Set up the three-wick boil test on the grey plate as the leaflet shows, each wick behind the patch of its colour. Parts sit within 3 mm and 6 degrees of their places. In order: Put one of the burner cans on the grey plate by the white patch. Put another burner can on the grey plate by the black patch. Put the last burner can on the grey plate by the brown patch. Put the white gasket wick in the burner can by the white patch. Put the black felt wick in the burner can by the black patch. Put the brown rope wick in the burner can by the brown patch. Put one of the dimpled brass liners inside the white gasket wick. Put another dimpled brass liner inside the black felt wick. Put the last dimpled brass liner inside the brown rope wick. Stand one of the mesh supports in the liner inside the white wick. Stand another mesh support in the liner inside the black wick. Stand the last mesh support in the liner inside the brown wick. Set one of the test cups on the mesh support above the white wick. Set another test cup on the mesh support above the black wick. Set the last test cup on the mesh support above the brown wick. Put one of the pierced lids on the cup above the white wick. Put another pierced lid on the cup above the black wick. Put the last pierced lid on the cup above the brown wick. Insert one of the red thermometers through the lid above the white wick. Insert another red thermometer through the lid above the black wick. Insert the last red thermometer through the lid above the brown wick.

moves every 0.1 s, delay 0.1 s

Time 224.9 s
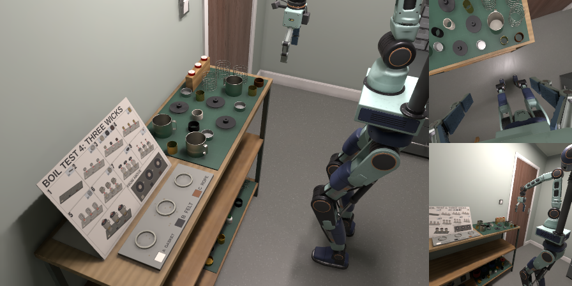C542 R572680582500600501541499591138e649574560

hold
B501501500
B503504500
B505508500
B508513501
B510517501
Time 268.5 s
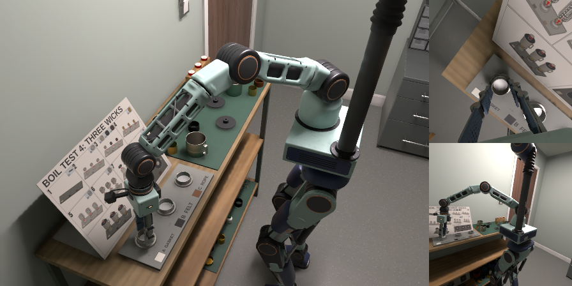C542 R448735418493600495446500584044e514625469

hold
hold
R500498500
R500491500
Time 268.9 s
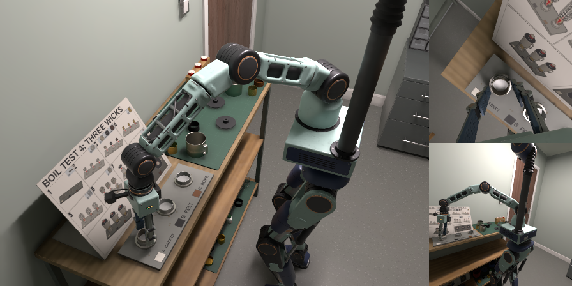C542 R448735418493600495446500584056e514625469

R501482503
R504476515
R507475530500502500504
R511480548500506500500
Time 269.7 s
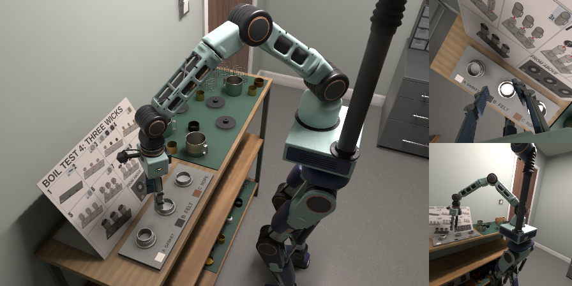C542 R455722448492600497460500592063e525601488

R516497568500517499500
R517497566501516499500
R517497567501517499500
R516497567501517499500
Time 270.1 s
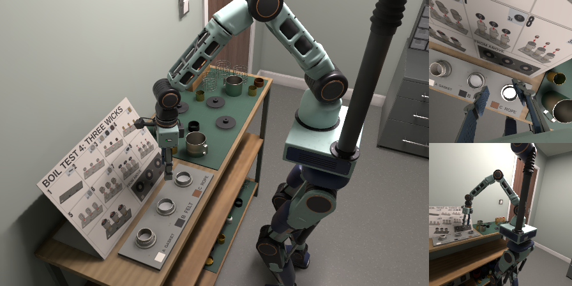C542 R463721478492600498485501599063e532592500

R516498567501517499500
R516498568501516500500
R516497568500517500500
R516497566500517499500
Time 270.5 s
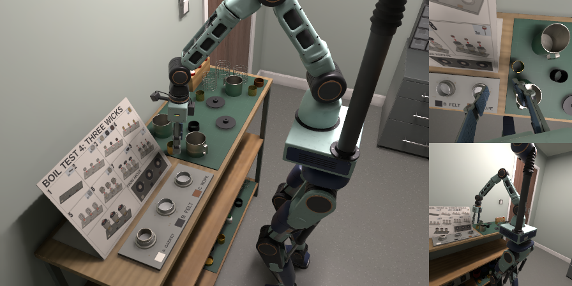C542 R470720507491600500510501599063e538587510

R516498566501516499500
R516500566501513500500
R515504563501510500500
R512513550501506499500
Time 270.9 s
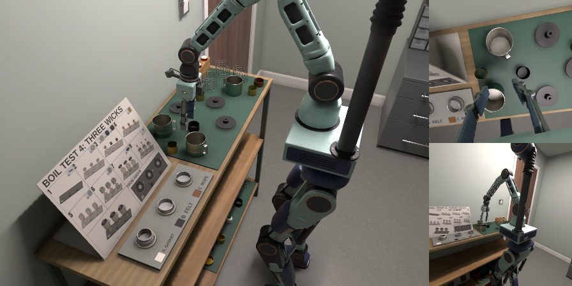C542 R477719536492600502532501595063e541587520

R508520534500503499500
R504520517
R501517506
R500509500
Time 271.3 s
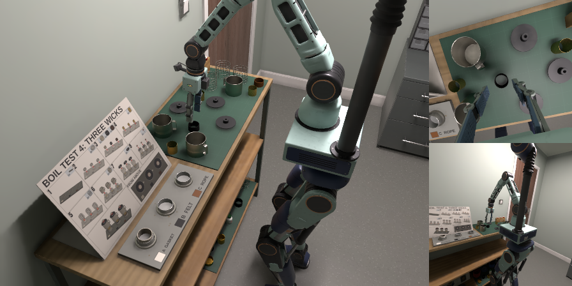C542 R480727549493600502536501593063e537591526

R500503499501500501500
hold
hold
R499509500
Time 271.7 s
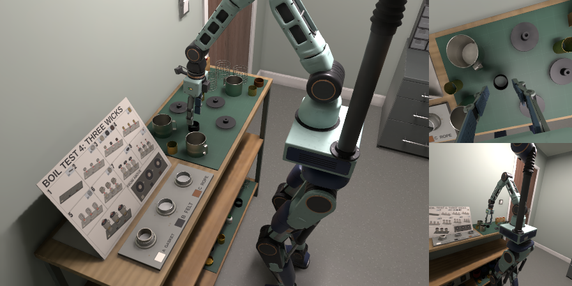C542 R480728549492600503536500593063e537591526

R499518500
R500521500
R500517500
R501510500
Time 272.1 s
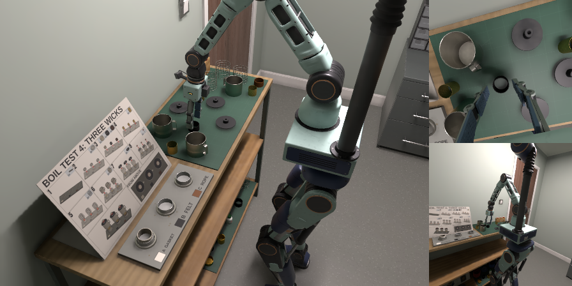C542 R480735549492600503536500593063e532595528

R500504500500500500474
hold
hold
hold
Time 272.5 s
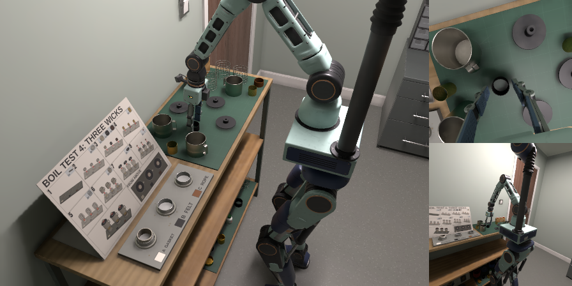C542 R480737549492600503536500593052e531595528

hold
hold
R500498500
R500491500500500500492
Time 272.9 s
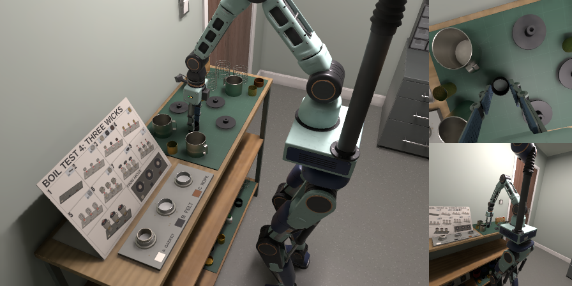C542 R480737549492600503536500593044e532595528

R500482500
R500469500
R500460497
R497463484500499500500
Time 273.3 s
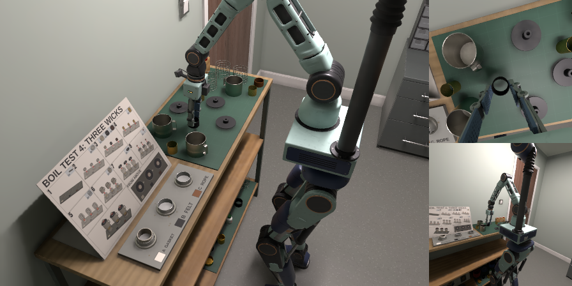C542 R480727549492600503536500593044e539589525

R494474468500496499500
R490485451500492499500
R488492439500487499500
R488497434500484500500
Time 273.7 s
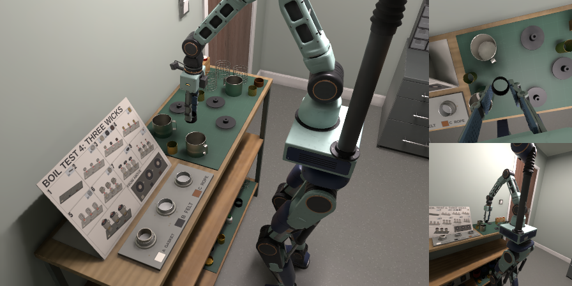C542 R476717529492600502525500597044e543585516

R487499433500482500500
R487500434499482500500
R487501433499482500500
R487501434499482500500
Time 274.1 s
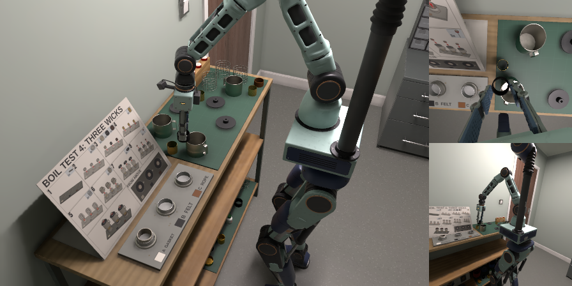C542 R471716504492600501502499600044e539587507

R488500434499482500500
R487500434499482501500
R488501435499483501500e487512474
R488503436499484500500e485515473
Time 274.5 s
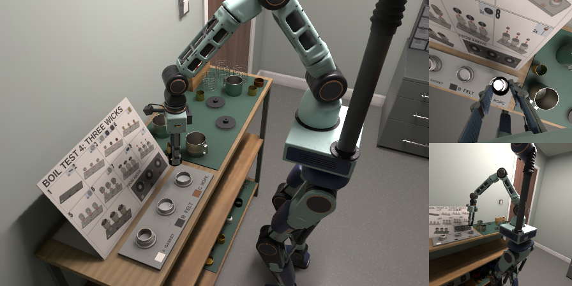C542 R465717471493600498471500596044e533592497

R488507439500487500500e483518475
R490514451500491501500e483519478
R493520465499495501500e486518482
R497520482
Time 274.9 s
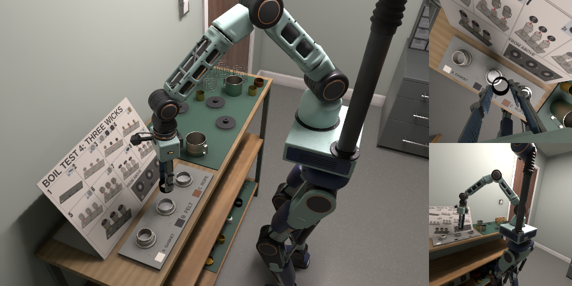C542 R461721450493600498458499591044e526600486

R499516494
R500508500
hold
hold
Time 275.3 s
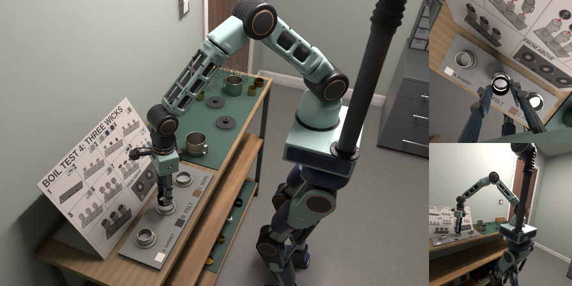C542 R460727448493600497457500590044e524602485

hold
R500502501
R500504501
R500505500
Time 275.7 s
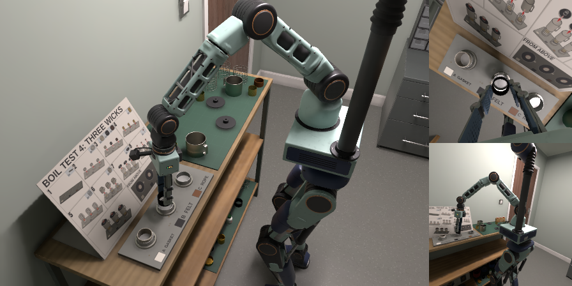C542 R460727448493600497457500591044e524602485

R500505500
R500505500
R500505500
R500505500
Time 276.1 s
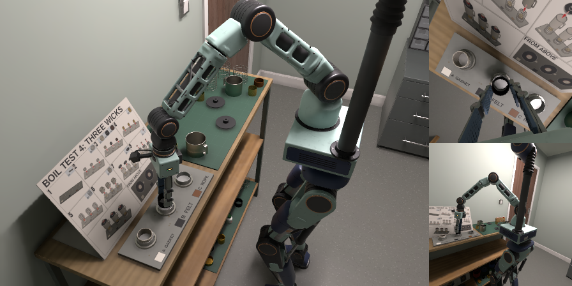C542 R460730448493600497458500591044e523604485

R500505500
R500505500
R500505500
R500506500
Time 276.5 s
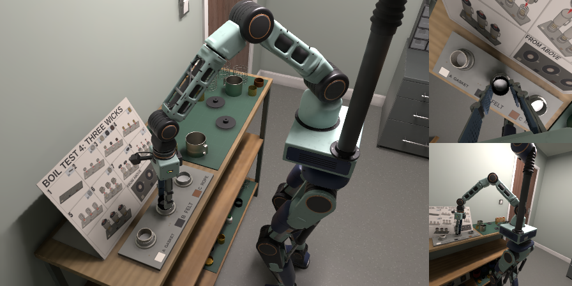C542 R460732448493600497458500591044e522605484

R501506500
R500505500
R500505500
R500504500
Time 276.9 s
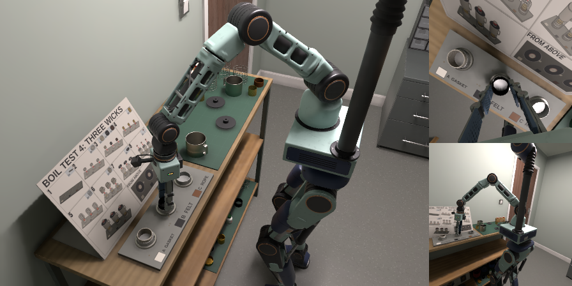C542 R461734448493600497458500591044e521606484

hold
hold
R500500500500500500512
hold
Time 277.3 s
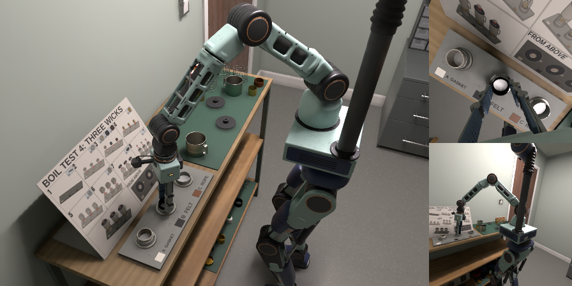C542 R461735448493600497458500591046e521606484

hold
hold
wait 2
R500496500
R500487500
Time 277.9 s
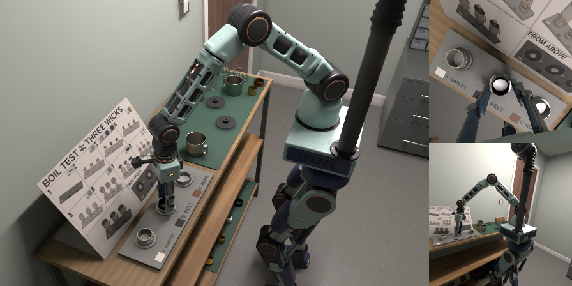C542 R461735448493600497458500591056e522606484

R501478505
R504472514
R509474530500502500503
R514482548500505500500
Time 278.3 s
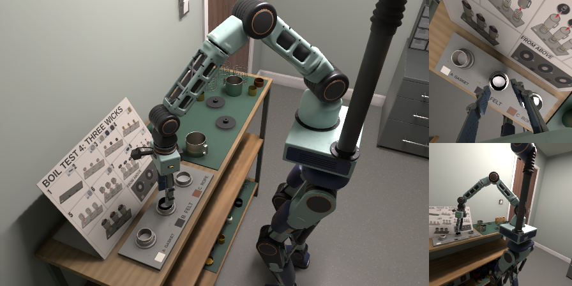C542 R462725452492600497458500591057e527598489

R518491560500508499505
R520496565500510499500
R521498565500513500500
R522499565500515500500
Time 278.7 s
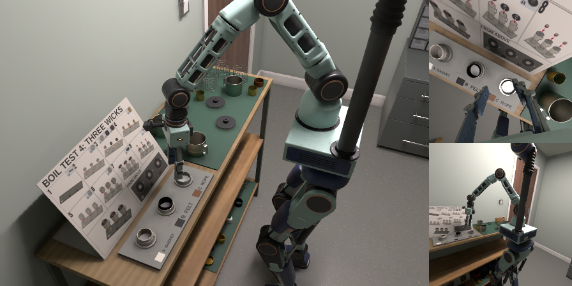C542 R470721478492600497470500595064e536589501

R524499565501517499500
R524499564501517499500
R525499563501518499500
R526499563500518499500
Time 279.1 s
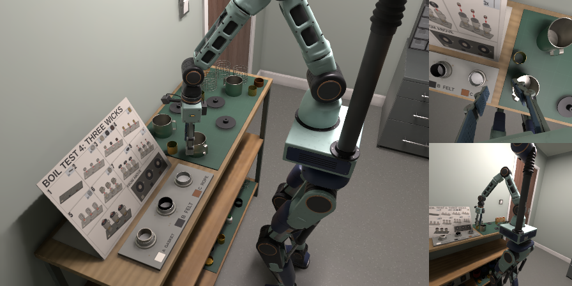C542 R480720506491600499495500600064e544584510

R527499563500518499500
R528499563501517500500
R528499562501517500500
R530498562501518499500
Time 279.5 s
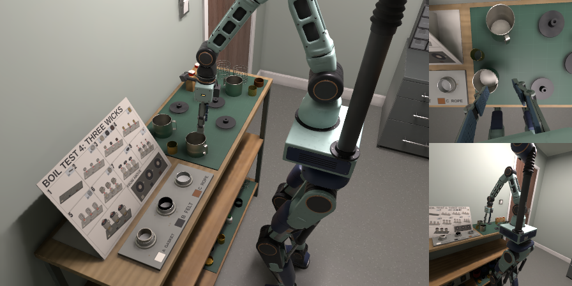C542 R492720533491600501521501598064e551581519

R531499562501518499500
R532499561501517499500
R532499560500517500500
R533499561500518500500
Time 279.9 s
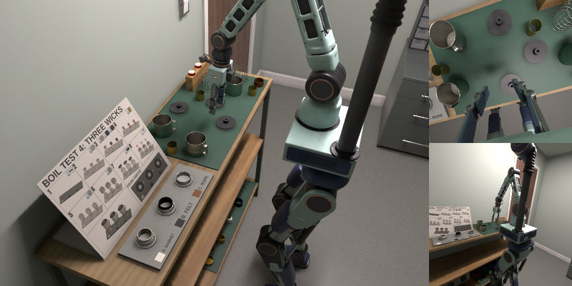C542 R506719560493600503546501589064e556581527

R534499560501518499500
R535499559501517499500
R536499559501517500500
R536499558501518500500
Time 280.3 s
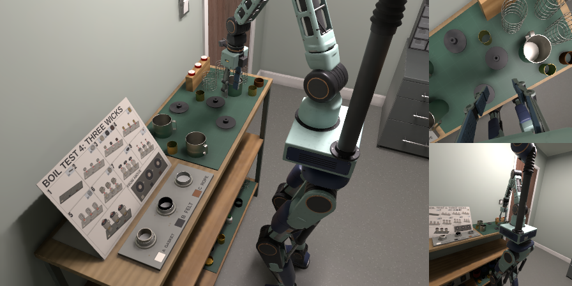C542 R521719586494600504568501574064e558583537

R538499558501517499500
R538499557501515499500
R538501555501512500500
R538503553501508500500
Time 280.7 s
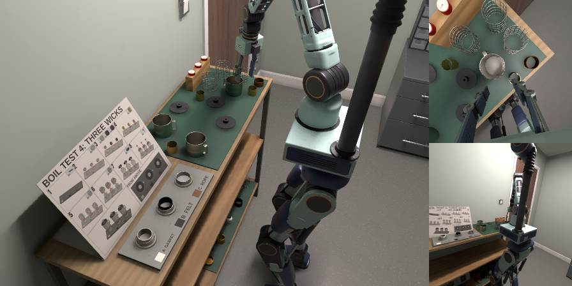C542 R537718611496600506583500555064e560588549

R534509547501505500500
R525518534501503500500
R515522521501502500500
R505519508
